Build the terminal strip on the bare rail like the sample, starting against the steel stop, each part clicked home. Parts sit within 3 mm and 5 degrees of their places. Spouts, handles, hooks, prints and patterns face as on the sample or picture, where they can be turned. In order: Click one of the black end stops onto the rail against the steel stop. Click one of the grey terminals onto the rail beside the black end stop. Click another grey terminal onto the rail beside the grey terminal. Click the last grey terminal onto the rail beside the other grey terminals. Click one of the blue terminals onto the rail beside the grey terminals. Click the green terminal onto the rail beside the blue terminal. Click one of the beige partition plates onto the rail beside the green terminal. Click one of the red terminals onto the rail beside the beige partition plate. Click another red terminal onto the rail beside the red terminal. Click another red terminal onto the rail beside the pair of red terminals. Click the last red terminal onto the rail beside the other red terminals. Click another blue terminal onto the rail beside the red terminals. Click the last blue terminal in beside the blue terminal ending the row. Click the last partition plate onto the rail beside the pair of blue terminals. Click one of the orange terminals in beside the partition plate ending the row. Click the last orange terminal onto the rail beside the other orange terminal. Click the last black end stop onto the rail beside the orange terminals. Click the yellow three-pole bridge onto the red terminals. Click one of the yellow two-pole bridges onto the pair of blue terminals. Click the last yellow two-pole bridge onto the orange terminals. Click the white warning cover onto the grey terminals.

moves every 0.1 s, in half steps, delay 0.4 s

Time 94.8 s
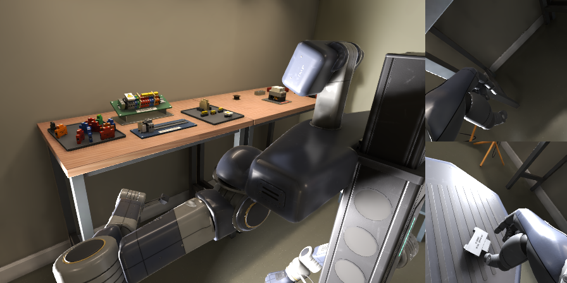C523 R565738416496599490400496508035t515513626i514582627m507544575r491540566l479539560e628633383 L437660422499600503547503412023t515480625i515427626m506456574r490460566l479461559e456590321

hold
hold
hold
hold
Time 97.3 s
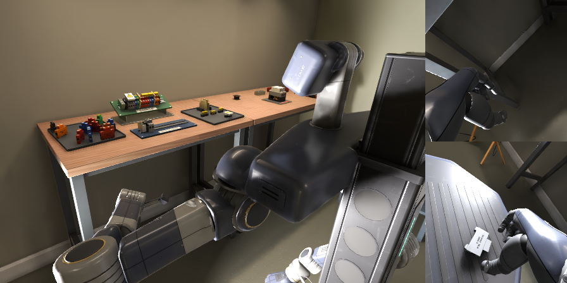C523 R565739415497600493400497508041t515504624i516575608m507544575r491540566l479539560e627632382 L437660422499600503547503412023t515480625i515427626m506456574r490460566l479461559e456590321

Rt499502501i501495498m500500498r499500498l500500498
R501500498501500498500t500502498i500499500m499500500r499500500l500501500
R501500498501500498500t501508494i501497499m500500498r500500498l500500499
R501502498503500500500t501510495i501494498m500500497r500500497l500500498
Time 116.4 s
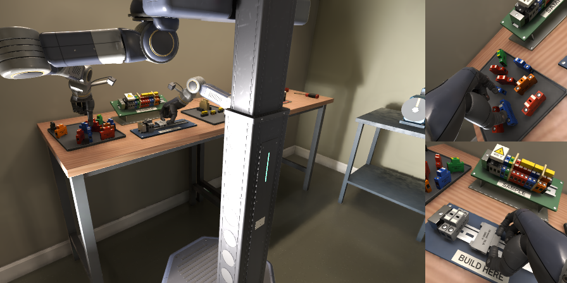C523 R449600532473593476433500574012t518528607i517565608m506545564r490542558l478541552e548584498 L382585492499600503546503411023t515480625i515427626m506456574r490460566l479461559e400515392

R502502501493500502500
R503504502490498503500
R503504502490498503500
R503504500
R503506500
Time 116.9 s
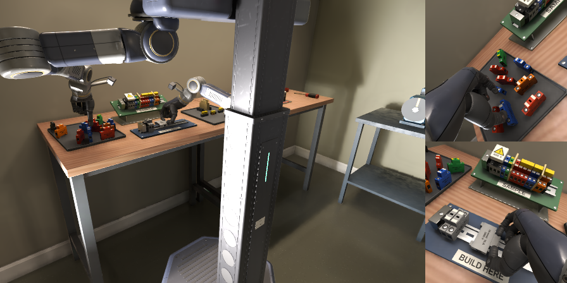C523 R449600532472593475433500574012t518528607i517565608m506545564r490542558l478541552e548584498 L382585492499600503546503411023t515480625i515427626m506456574r490460566l479461559e400515392

hold
R503504500t499502499i501496499
Rt500501500i500499500
R503502500t500499500i500501500
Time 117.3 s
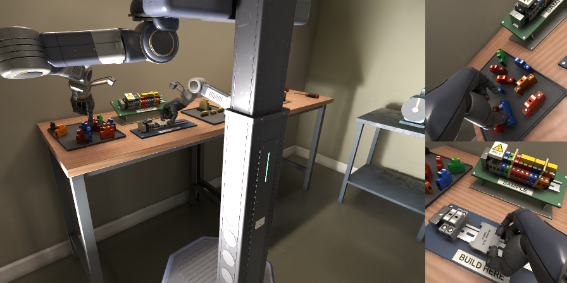C523 R449601532471591469432503573012t518528607i517565608m506545564r490542558l478541552e547584498 L382585493499600503546503411023t515480625i515427626m506456574r490460566l479461559e400515392

Rt500498500i500502500
Rt500496500i500504500
Rt499495500i499505500
Rt499495500i499506500m500499505r500498503l500500502
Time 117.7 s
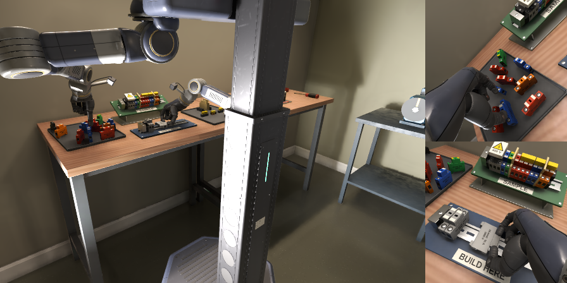C523 R449602532471591469432503573012t518528607i518565608m506545564r490542558l478541552e548584497 L382585492499600503546503411023t515480625i515427626m506456574r490460566l479461559e400515392

Rm500499507r500498504l500499503
Rm500499507r500499503
Ri500500499m500500505r500500502
Rm500500503r500500502l501500502
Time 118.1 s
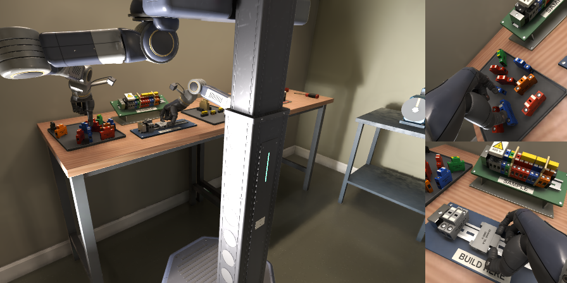C523 R449602532471591469432503573018t518524607i517569608m506545564r490542558l478541552e548584497 L382586493499600503546503411023t515480625i515427626m506456574r490460566l479461559e400515392

Rm500500502
Rr500500502
Rm500500501r500500502l500500502
Rr500500502
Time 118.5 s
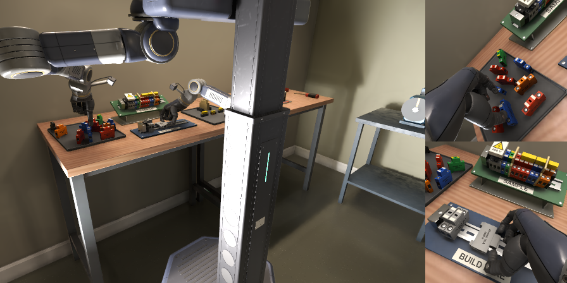C523 R449602532471591469432503573022t517521607i517573608m506543572r490541561l478540555e548584497 L382585492499600503546503411023t515480625i515427626m506456574r490460566l479461559e400515392

R503498500r500500502l500500502
R503492500
R503482500
R503472500
R503466500l501499500
R503472500
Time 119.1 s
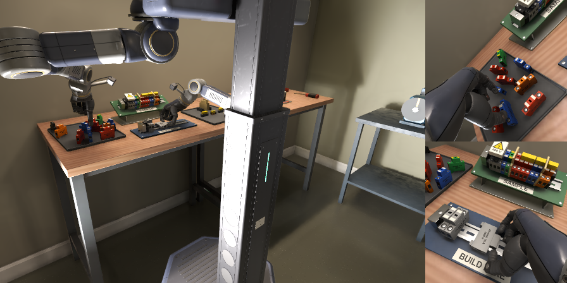C523 R449602532471591469432503573022t517521607i517572607m506543574r490541565l478540559e548584497 L382585492499600503546503411023t515480625i515427626m506456574r490460566l479461559e400515392

R501482498
R501492498
hold
hold
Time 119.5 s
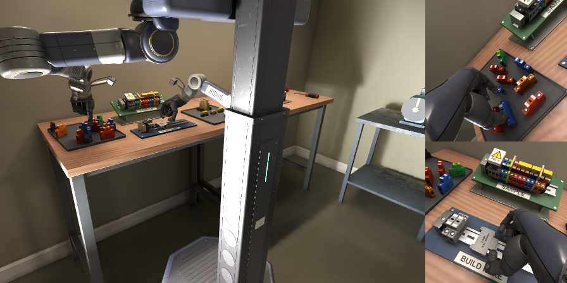C523 R449596532471591469432503573022t517521607i517572607m506543574r490541566l479539559e547584500 L382585492499600503546503411023t515480625i515427626m506456574r490460566l479461559e400515392

hold
hold
R503500502
hold
R503500500
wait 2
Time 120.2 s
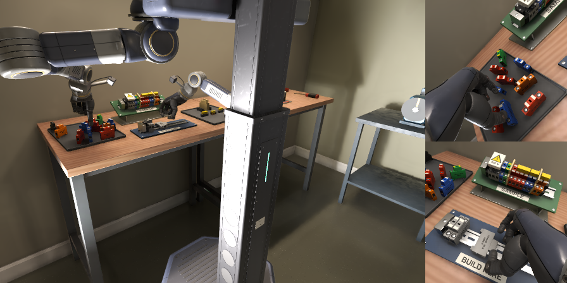C523 R449594532471591469432503573022t517521607i517572607m506543574r490541566l479539559e546584501 L382585492499600503546503411023t515480625i515427626m506456574r490460566l479461559e400515392

hold
Rt500499504i499504506
Rt501490513i498514515
Rt501478517i498525516
Rt501471511i500527508
Rt500477503
Rt497488499i501507499
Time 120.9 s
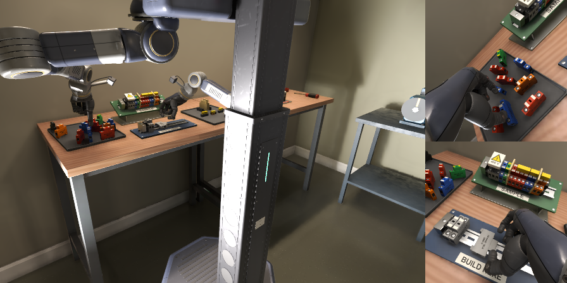C523 R449595532471591469432503573024t517520609i516575612m506543574r490541566l479539559e546584501 L382585492499600503546503411023t515480625i515427626m506456574r490460566l479461559e400515392

hold
hold
hold
hold
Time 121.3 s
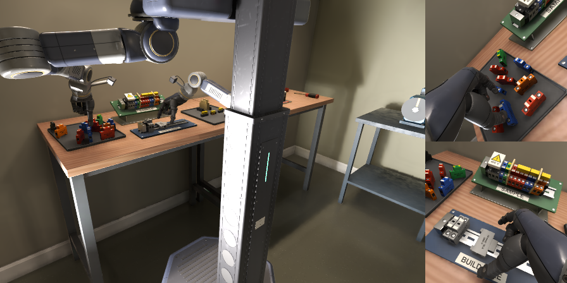C523 R449595532471591469432503573067t518492624i515604624m506543574r490541566l479539559e546584501 L382585492499600503546503411023t515480625i515427626m506456574r490460566l479461559e400515392

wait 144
R503496500t500512502i500486502
R501492498502502501500t500517502i500482502
R500490497506504499500t500515501
R498490496510504497500t500503500i500497500
R498492496511504496500t500506500i500494500m500500497r500500497l500501498
R496494492511506496500t500501500i500499500m500501500r500499500l500501500
R495496494510506497500t500506500i500495500m500500499r500500499l500500499
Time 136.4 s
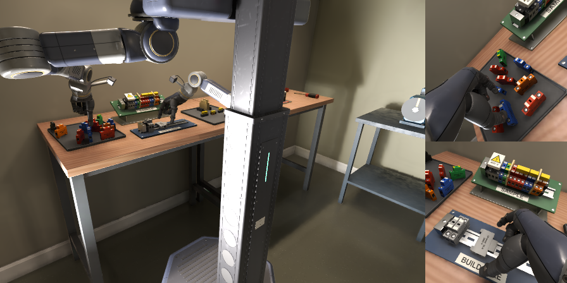C523 R449594532471591470432503574056t515498625i515593625m506543574r490541566l479539559e546584501 L382585493499600503546503411023t515480625i515427626m506456574r490460566l479461559e400515392

R495500494508504499500t500500499i500502500m500500502r500500502l500500501
R498504496506502499500
R500504497m500500501
R501502498t500499500
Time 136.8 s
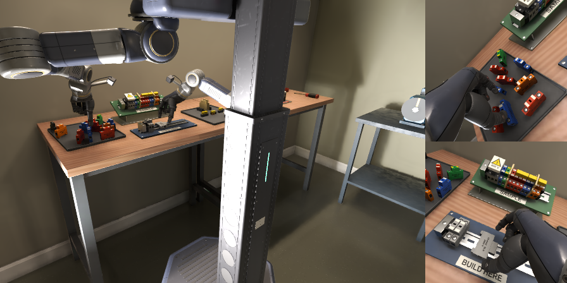C523 R448593531473594478435499576044t515506625i515586626m506544573r490540564l479539558e545584503 L382585492499600503546503411023t515480625i515427626m506456574r490460566l479461559e400515392

hold
hold
R503508500
R504516498501500498500
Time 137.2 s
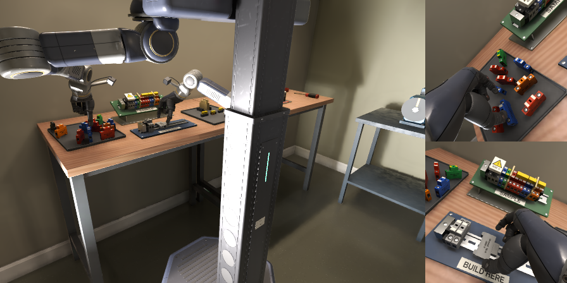C523 R447593531473595482437496577044t515506624i515587626m506544574r490540566l478539559e545584504 L382585492499600503546503411023t515480625i515427626m506456574r490460566l479461559e400515392

R504522498
R503522500
R503518502
R503512500
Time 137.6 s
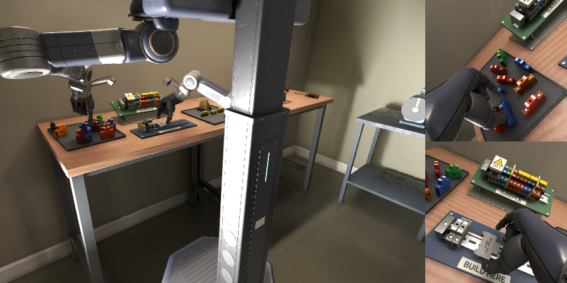C523 R447595531473595482437497577045t515506624i515587626m506544574r490540566l478539559e545584503 L382585493499600503546503411023t515480625i515427626m506456574r490460566l479461559e400515392

R503506500
hold
hold
Rt500504500i500496500
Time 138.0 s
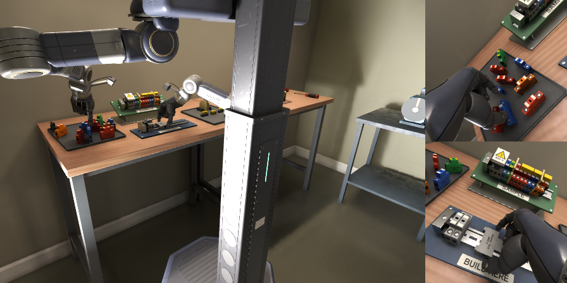C523 R447599531474595483436497577045t515506624i515587626m506544574r490540566l478539559e547584501 L382585492499600503546503411023t515480625i515427626m506456574r490460566l479461559e400515392

Rt500505500
Rt500505500i500496500
Rt500504500i500496500
Rt500501500i500499500
Rt500505500i500495500m500500498r500500498l501500499
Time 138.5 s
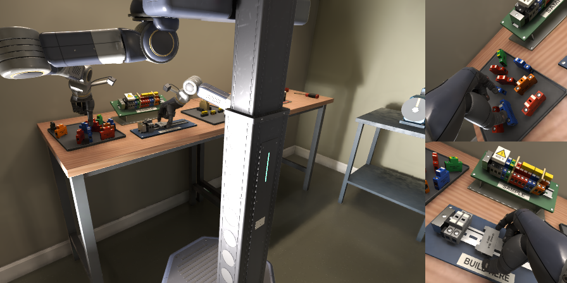C523 R447600531474595483437497577042t515508624i515585626m506544574r490540566l478539559e547584500 L382585492499600503546503411023t515480625i515427626m506456574r490460566l479461559e400515392

Rt500506500i500494500m500500497r500500497l501500497
Rm500500497
Rt500506500i500494500m500500497r500500497
Rm500500497r500500497l500500498
Rm500500497
R503498500i501494499m500500497r500501498l500501498
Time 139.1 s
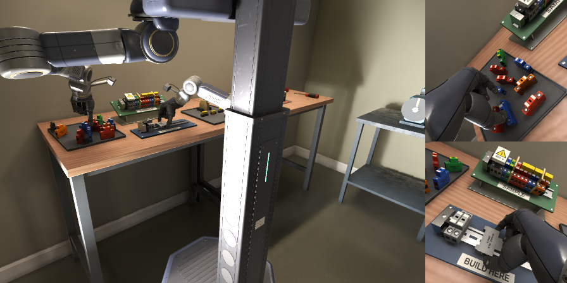C523 R447599531474595483437497577035t515513624i515581626m506544573r490540564l479539558e547584500 L382585492499600503546503411023t515480625i515427626m506456574r490460566l479461559e400515392

R503494500
R502488501
R503480500m500500499r500501499
R503476500
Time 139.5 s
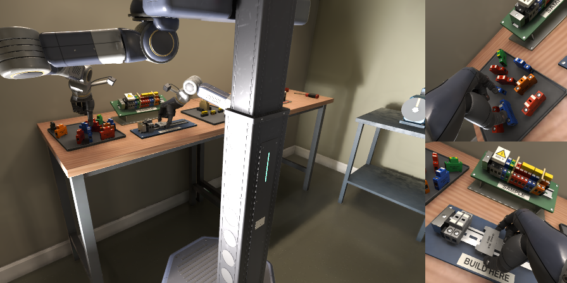C523 R447599531474595483437497577034t515513625i515580626m506544568r490540561l479540555e547584500 L382585492499600503546503411023t515480625i515427626m506456574r490460566l479461559e400515392

R503468500
R501464498
R501470498
R503480500
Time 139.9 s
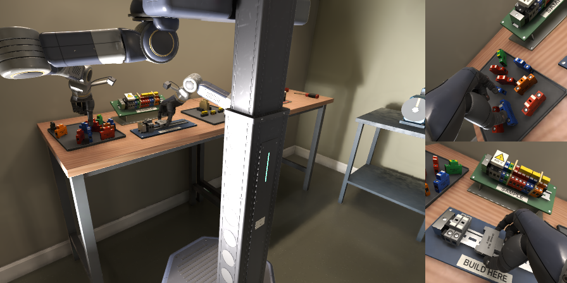C523 R447596531474595483437497577034t515513625i515580625m506544567r490541560l479541554e546584501 L382585493499600503546503411023t515480625i515427626m506456574r490460566l479461559e400515392

R503490500
hold
hold
hold
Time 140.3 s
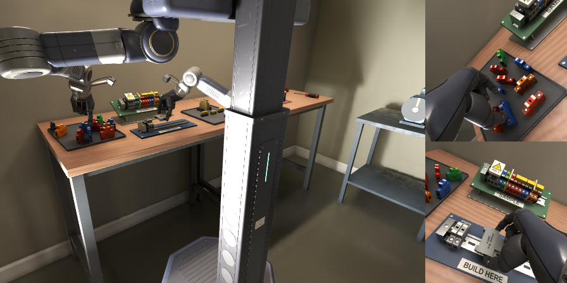C523 R447590531474595483437496577034t515513625i515580625m506544566r490542559l479541554e544584505 L382585493499600503546503411023t515480625i515427626m506456574r490460566l479461559e400515392

R503494500501500498500
R500490497502502497500
R495490494509500492500t502506500i500495500
R492494491516500482500e463492552
R490494490519502474500
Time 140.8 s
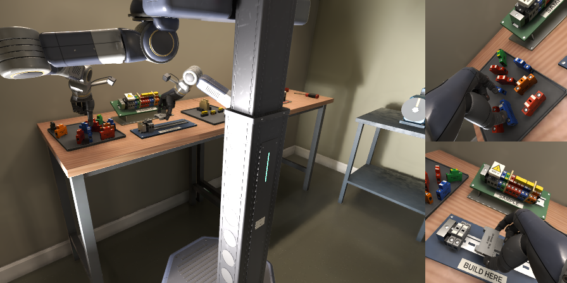C523 R447589531474595483437497577034t515513625i515580625m506544566r490542559l479541554e543584506 L382585492499600503546503411023t515480625i515427626m506456574r490460566l479461559e400515392

R490494490522502471500
R490496487525500471500t499506499
R490498487525500471500
R490500487525500471500
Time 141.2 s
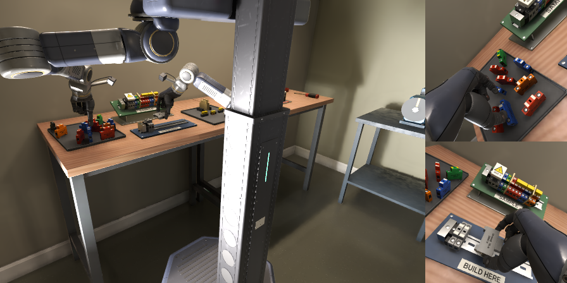C523 R446588530481598489437496577034t516513625i515580625m506544566r490542559l479541554e538583513 L382585492499600503546503411023t515480625i515427626m506456574r490460566l479461559e400515392

R488500489526500469500
R488502489525500471500
R490504490525502471500
R490506490523502472500e451482478
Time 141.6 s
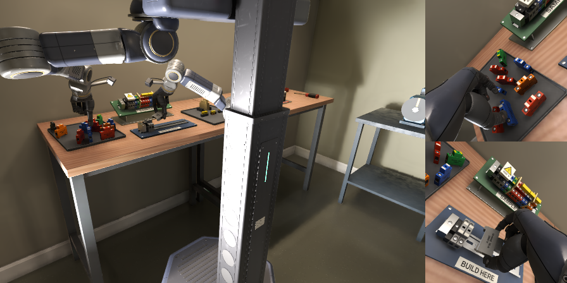C523 R444588528503600507436497577034t515514625i515581626m506544566r490542559l479541554e524578524 L382586493499600503546503411023t515480625i515427626m506456574r490460566l479461559e400515392

R493508490521500476500e469500451
R496510492515500484500e484506458
R501512496508500489500e491502478
R501510498
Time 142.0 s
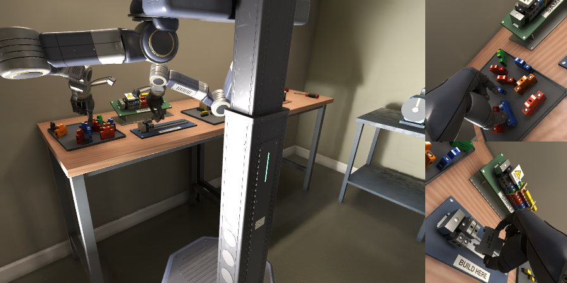C523 R442588526525593526436496577034t515514624i515581626m506544566r490542559l479541554e510572526 L382585492499600503546503411023t515480625i515427626m506456574r490460566l479461559e400515392

R503508500
R503504500
hold
hold
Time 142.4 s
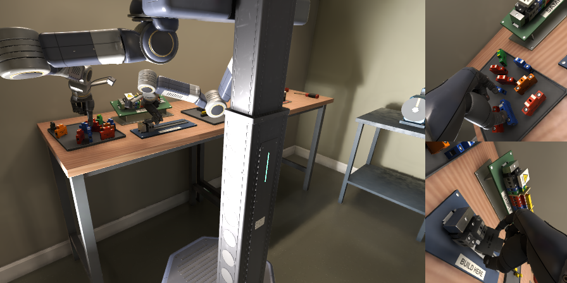C523 R441590525538585536436496577034t515514624i515581626m506544566r490542559l479541554e505571518 L382585492499600503546503411023t515480625i515427626m506456574r490460566l479461559e400515392

R498500496
R495500494
R494500491
R494498491
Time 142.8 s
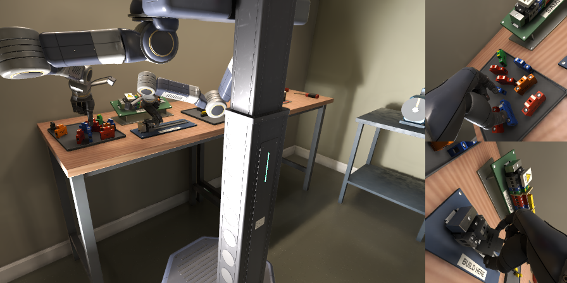C523 R441591525539585536436496577034t515514624i515581626m506544566r490542559l479541554e505572518 L382585493499600503546503411023t515480625i515427626m506456574r490460566l479461559e400515392

R496494495494498508500
R500492497488498516500
R503492500486500519500
R503492500484500521500
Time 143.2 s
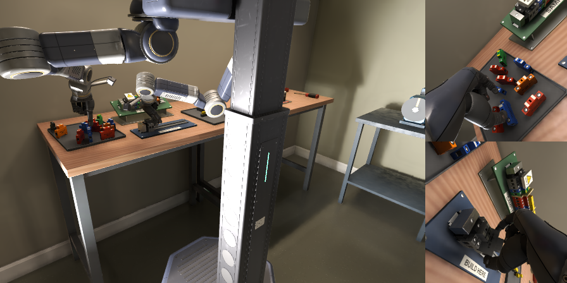C523 R439591524539585536436497577034t515514624i515581626m506544566r490542559l479541554e504571517 L382585492499600503546503411023t515480625i515427626m506456574r490460566l479461559e400515392

R501492498484500521500
R501494498484500518500
R501494498484498518500
R501494498486498519500
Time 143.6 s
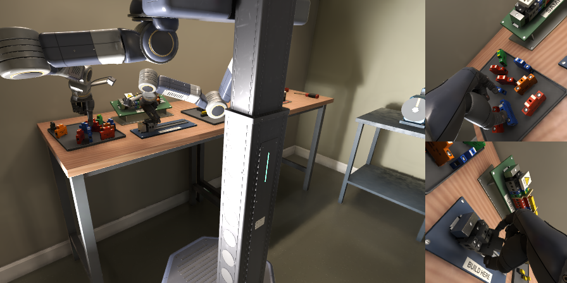C523 R438591523530590530436496577034t515514624i515581626m506544566r490542559l479541554e506573517 L382585493499600503546503411023t515480625i515427626m506456574r490460566l479461559e400515392

R501494498486500519500
R501494498486500519500
R501496498484498518500
R501496498484498518500
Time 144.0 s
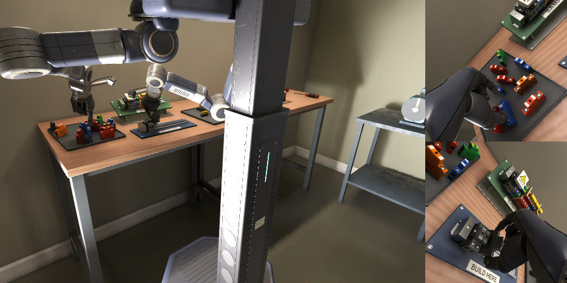C523 R437590522517597519436496577034t514514624i515581626m506544566r490542559l479541554e512575517 L382585492499600503546503411023t515480625i515427626m506456574r490460566l479461559e400515392

R503498502490500513500
R508500503
R508498503
hold
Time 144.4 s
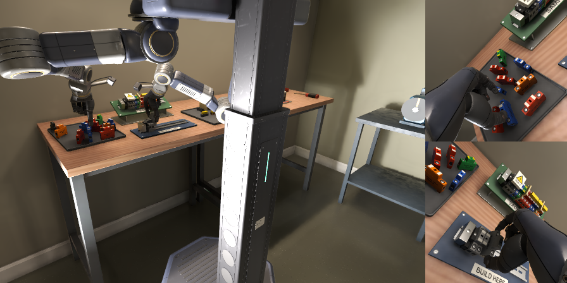C523 R437589521503600507436496577034t514514624i515581626m506544566r490542559l479541554e518578516 L382585492499600503546503411023t515480625i515427626m506456574r490460566l479461559e400515392

hold
hold
R505500504504500495500
R506500505507500490500
